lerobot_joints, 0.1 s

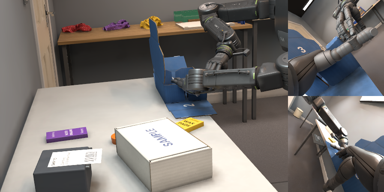R joints 86 36 -108 131 16 -46 77, 415 42 845, 23 28 -93, 59 72 37, 81, tips 12 -10 103, 18 89 104, 3 90 105, -10 90 102, -22 84 88. L joints 61 43 -74 81 134 -49 -77, 535 75 807, 3 -48 -88, -8 87 -48, 40, tips 102 -1 26, 18 -53 106, 3 -53 105, -15 -122 82, -32 -104 71. Torso joints 612. Base. Camera 829 1513 1270, -9 -95 -29, -99 11 -7
{"right_j1.pos": 86.3, "right_j2.pos": 36.3, "right_j3.pos": -107.7, "right_j4.pos": 130.9, "right_j5.pos": 16.2, "right_j6.pos": -46.0, "right_j7.pos": 76.6, "right_grip.pos": 100, "right_thumb_x.pos": 12.2, "right_thumb_y.pos": -10.4, "right_thumb_z.pos": 102.8, "right_index_x.pos": 17.8, "right_index_y.pos": 89.1, "right_index_z.pos": 104.2, "right_middle_x.pos": 3.1, "right_middle_y.pos": 89.7, "right_middle_z.pos": 105.3, "right_ring_x.pos": -10.3, "right_ring_y.pos": 90.3, "right_ring_z.pos": 102.1, "right_little_x.pos": -21.6, "right_little_y.pos": 84.4, "right_little_z.pos": 87.5, "left_j1.pos": 61.3, "left_j2.pos": 42.6, "left_j3.pos": -74.1, "left_j4.pos": 81.4, "left_j5.pos": 134.2, "left_j6.pos": -49.3, "left_j7.pos": -77.4, "left_grip.pos": 49, "left_thumb_x.pos": 102.4, "left_thumb_y.pos": -0.7, "left_thumb_z.pos": 26.5, "left_index_x.pos": 17.6, "left_index_y.pos": -52.5, "left_index_z.pos": 105.7, "left_middle_x.pos": 2.8, "left_middle_y.pos": -53.3, "left_middle_z.pos": 104.8, "left_ring_x.pos": -14.8, "left_ring_y.pos": -121.8, "left_ring_z.pos": 81.6, "left_little_x.pos": -32.0, "left_little_y.pos": -103.8, "left_little_z.pos": 71.0, "t1.pos": 611.6, "forward.pos": 0.0, "left.pos": 0.0, "turn_left.pos": 0.0}

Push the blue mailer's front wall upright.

{"right_j1.pos": 88.2, "right_j2.pos": 35.7, "right_j3.pos": -107.9, "right_j4.pos": 129.2, "right_j5.pos": 19.6, "right_j6.pos": -44.5, "right_j7.pos": 75.5, "right_grip.pos": 100, "right_thumb_x.pos": 12.3, "right_thumb_y.pos": -10.5, "right_thumb_z.pos": 102.7, "right_index_x.pos": 18.2, "right_index_y.pos": 89.5, "right_index_z.pos": 103.8, "right_middle_x.pos": 3.2, "right_middle_y.pos": 89.2, "right_middle_z.pos": 105.1, "right_ring_x.pos": -10.2, "right_ring_y.pos": 90.3, "right_ring_z.pos": 102.1, "right_little_x.pos": -23.5, "right_little_y.pos": 86.9, "right_little_z.pos": 85.9, "left_j1.pos": 60.6, "left_j2.pos": 41.9, "left_j3.pos": -74.2, "left_j4.pos": 80.2, "left_j5.pos": 134.3, "left_j6.pos": -49.4, "left_j7.pos": -77.9, "left_grip.pos": 48, "left_thumb_x.pos": 102.5, "left_thumb_y.pos": -0.5, "left_thumb_z.pos": 27.0, "left_index_x.pos": 17.5, "left_index_y.pos": -52.4, "left_index_z.pos": 105.7, "left_middle_x.pos": 4.9, "left_middle_y.pos": -51.5, "left_middle_z.pos": 104.7, "left_ring_x.pos": -14.6, "left_ring_y.pos": -121.4, "left_ring_z.pos": 81.8, "left_little_x.pos": -32.8, "left_little_y.pos": -104.0, "left_little_z.pos": 70.4, "t1.pos": 611.0, "forward.pos": 0.2, "left.pos": 0.0, "turn_left.pos": 0.0}
